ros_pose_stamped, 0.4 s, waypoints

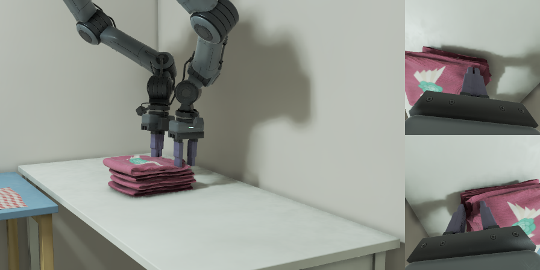R 346 -54 82, -4 5 -100, -100 -1 4, 34. L 333 89 87, -11 -5 -99, 99 0 -11, 3. Base. Camera -631 -1607 437, 55 82 -15, 83 -56 0
right_pose: {position: {x: 0.3462, y: -0.0540, z: 0.0825}, orientation: {x: -0.708, y: 0.705, z: 0.031, w: 0.005}}
right_gripper: {position: 0.0341}
left_pose: {position: {x: 0.3326, y: 0.0893, z: 0.0865}, orientation: {x: -0.705, y: -0.706, z: 0.058, w: 0.020}}
left_gripper: {position: 0.0026}
base: {forward: 0.0000, left: 0.0000, turn_left: 0.000}

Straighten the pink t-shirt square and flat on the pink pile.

right_pose: {position: {x: 0.3511, y: -0.0552, z: 0.0828}, orientation: {x: -0.708, y: 0.705, z: 0.030, w: 0.004}}
right_gripper: {position: 0.0339}
left_pose: {position: {x: 0.3368, y: 0.0887, z: 0.0877}, orientation: {x: -0.705, y: -0.706, z: 0.058, w: 0.020}}
left_gripper: {position: 0.0048}
base: {forward: 0.0001, left: 0.0000, turn_left: 0.000}
